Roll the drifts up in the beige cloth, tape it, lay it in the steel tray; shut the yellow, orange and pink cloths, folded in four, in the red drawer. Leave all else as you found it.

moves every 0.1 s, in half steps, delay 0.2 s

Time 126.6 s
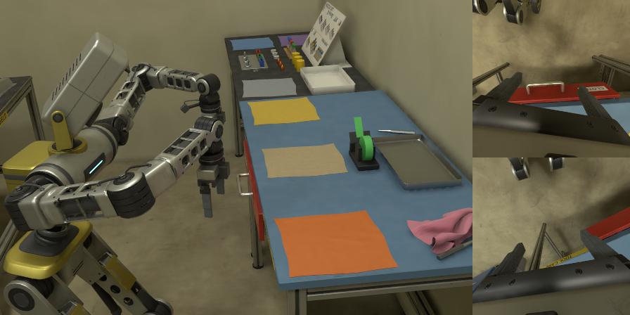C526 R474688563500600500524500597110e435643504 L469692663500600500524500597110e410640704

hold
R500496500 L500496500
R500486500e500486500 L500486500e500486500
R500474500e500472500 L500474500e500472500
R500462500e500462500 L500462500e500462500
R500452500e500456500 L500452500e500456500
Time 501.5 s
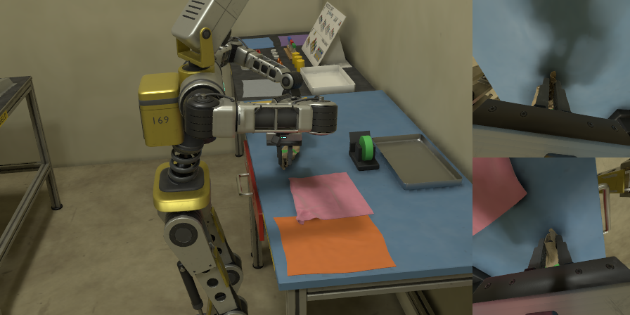C526 R529701649502599516401500514018e546631572 L537701687497598478599500486008e485631745

R505468497499494498500 L502468499498496496500
R505468497499492498500 L502468499498494496497
R505470496 L502466499498494496504
R503472496502494499500 L504468498498494496500
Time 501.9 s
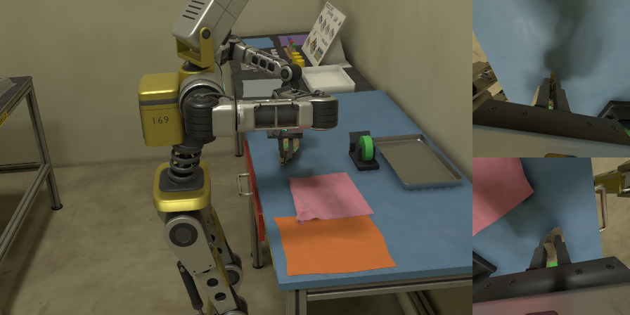C526 R530696648503599515401502512017e546628571 L537695687498597478599499488009e484629745

R503474496502494499500 L501474497499494498500
R503480496499494498500 L502480499499496498500
R502486499e499484503 L503484501
R500492500 L503490501499498498500
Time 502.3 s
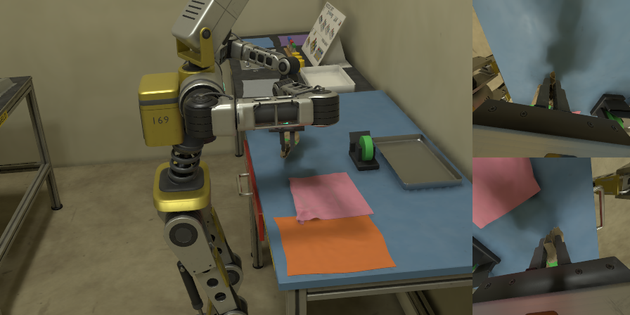C526 R531690647504599516400503509017e546625569 L537689686500597477600498491009e482628746

hold
hold
hold
hold
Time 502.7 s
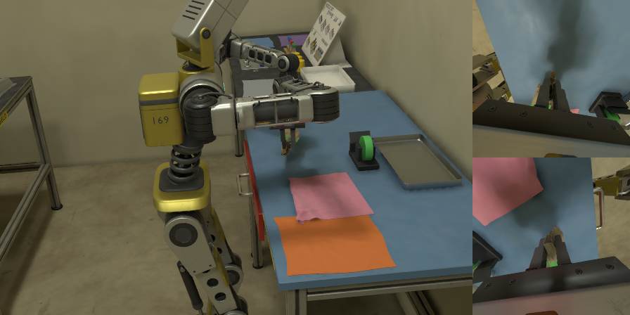C526 R531688647505599516400504508017e546623569 L537687686501597476600497492009e482628746

hold
hold
hold
hold
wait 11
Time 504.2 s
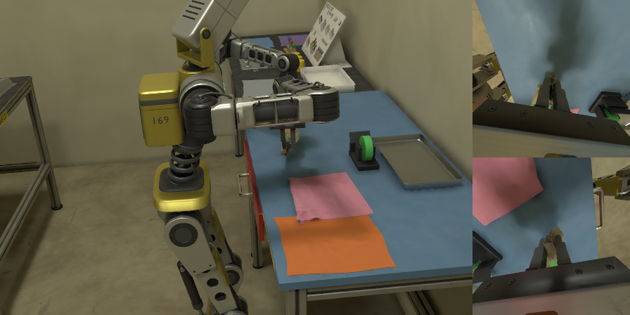C526 R531688647505599516400504508017e546623569 L537687686501597476600497492009e482628746

hold
hold
hold
hold
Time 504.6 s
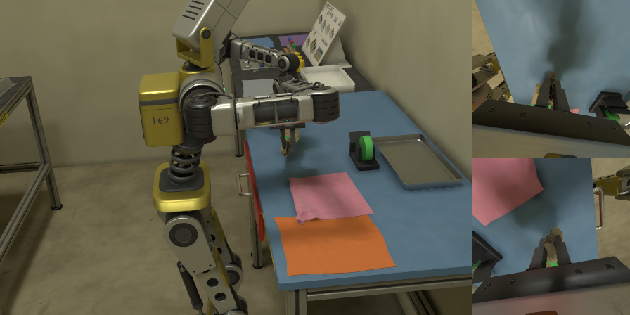C526 R531688647505599516400504508017e546623569 L537687686501597476600497492009e482628746

hold
hold
hold
hold
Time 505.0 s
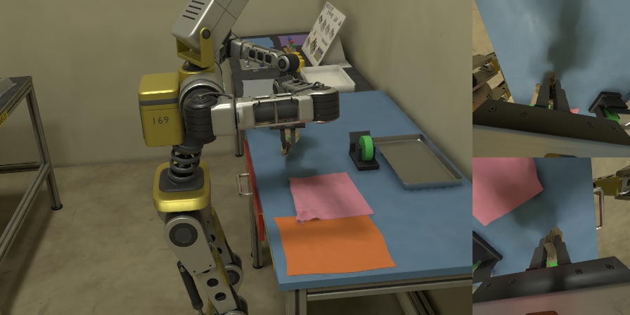C526 R531688647505599516400504508017e546623569 L537687686501597476600497492009e482628746

hold
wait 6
R507488497501496497500 L508490498500498496500
R515476495500494496500 L514478496499496494500
R524464491501494493500 L521468492498494492500
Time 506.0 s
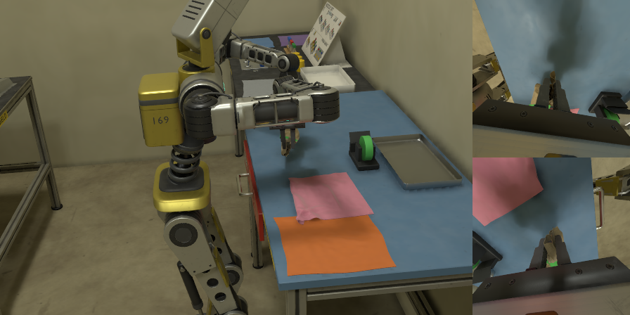C526 R531688647505599516400504508017e546622569 L537687686501597476600497492009e482627746

R529456491502494490500 L524462491498494490500e506486499
R532454489502492490500 L526460490497494488500
R532456489500492491500 L526460490497492488500
R536462488500492491500 L531466490495494489500
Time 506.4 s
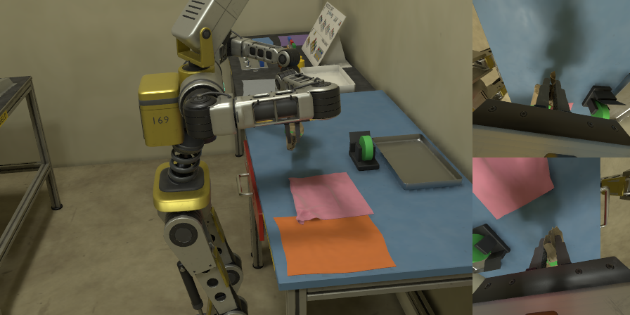C526 R537680645511598517401510504017e546617565 L541680684508597476599490496009e483625746

R541466488502492490500 L537472489495494489500
R546476485500494491504 L542478487497494488500
R551484483500496491500 L546484485498496490500
R553486482500496491500 L548486484496496491500
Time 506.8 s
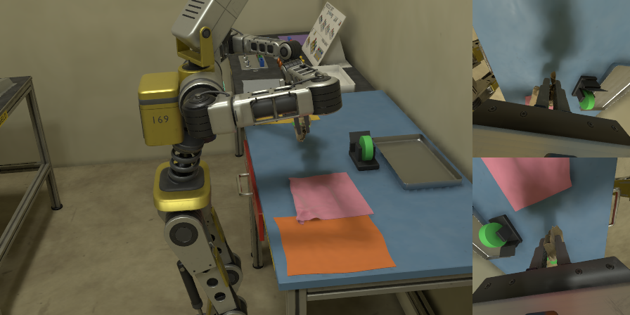C526 R545672643517597519402517500017e546613561 L548673682517595473598483500009e486625745

R553486482500494491500 L548488484496496491500
R552486484499494489500 L548488484495496489500
R552486484499494489500 L548488484497496488500
R551488483500494491500 L547486482495496489500e526494490
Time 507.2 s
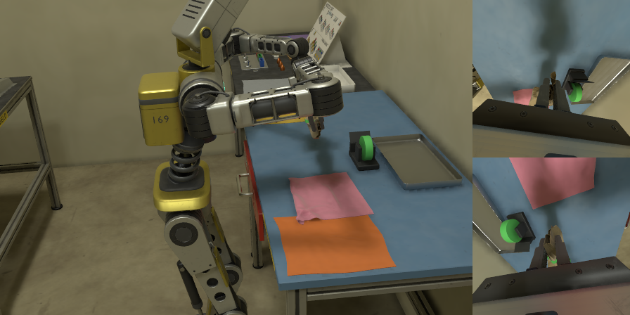C526 R557669639523595520403524497016e545613556 L558670679524593471597476503009e493625742

R553488482500496491500e496492482 L547486482496496491500
R554486484500496491500e496488486 L548486484496496491500
R552486484500494491500 L549488486497496488500
R552492489500496491500 L550492490497496488500
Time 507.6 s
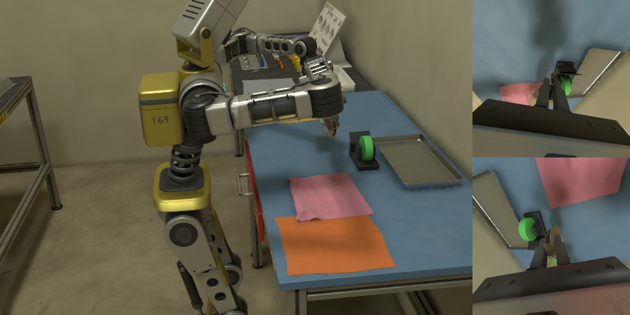C526 R567667636528594521405530494016e545612553 L567668675530590470595470506009e497624740

R556498492500498491500 L554496492496498491500
R557500493500498491500 L556498496496500491500
R555500494500498491500 L556498496498500490500
R555500494501498493500 L555498494498500490500
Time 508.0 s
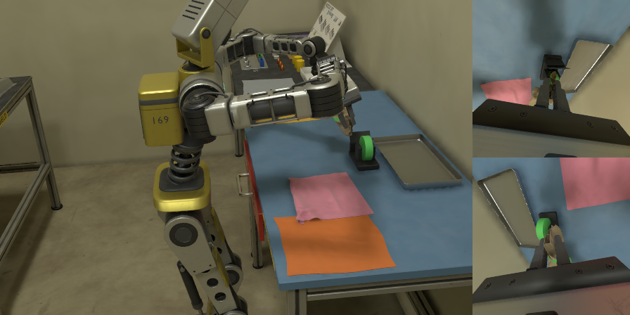C526 R579665634534592522407536492016e545612551 L578667673536587468593464508009e503625737

R555500494501498493500 L555498494496500491500
R555500494502498490500 L555500494496500491500
R556498496502498490500 L555500494498500490500e526500479
R555498494500498491500 L555498494498500490500
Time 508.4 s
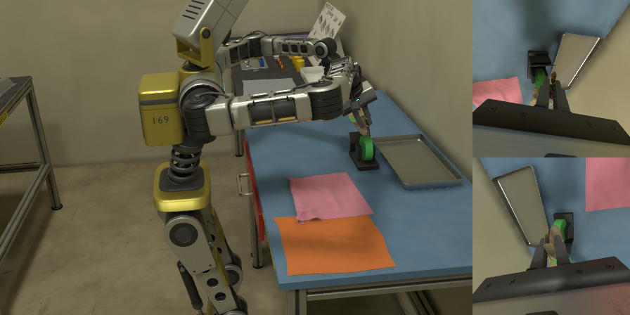C526 R592665632540589523410543491016e545615552 L592667672542584465590458508009e510627732

R555500494501498493500 L556496496496498491500
R553506495501500493500 L554504497496498491500
R550512499501500493500 L550510499498500490500
R545524501499498494500e504514522 L546522499498500492500
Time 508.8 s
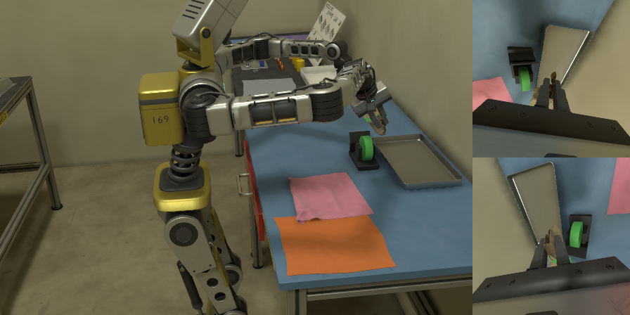C526 R603665631544586524413548491016e546616554 L602667671546581464588454509009e515627728

R542532500499500494500e504518522 L542530500498500492500
R540536501501500493500e503522521 L540534501
R538538502 L538536502497498495500
R531542501500500496500 L533540500497498495500
